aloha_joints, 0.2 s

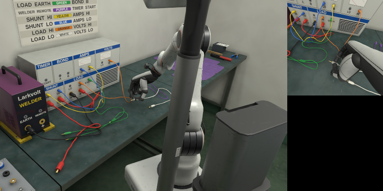R joints 22 11 115 27 58 -68, 549 -40 55, -25 34 -91, 96 22 -19, 0, tips 24 53 154, 26 77 156, 9 64 89, -14 60 80, -31 59 72. Torso joints 410. Base. Camera -440 486 717, 75 -44 -49, -47 -88 8
[0.387, 0.197, 2.002, 0.470, 1.008, -1.185, 0.00, 0.024, 0.053, 0.154, 0.026, 0.077, 0.156, 0.009, 0.064, 0.089, -0.014, 0.060, 0.080, -0.031, 0.059, 0.072, 0.410, 0.000, 0.000, 0.000]

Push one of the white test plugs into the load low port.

[0.286, 0.135, 2.007, 0.306, 1.030, -0.856, 0.00, 0.028, 0.075, 0.141, 0.031, 0.055, 0.142, 0.009, 0.064, 0.089, -0.014, 0.061, 0.080, -0.030, 0.059, 0.073, 0.410, 0.000, 0.000, 0.000]
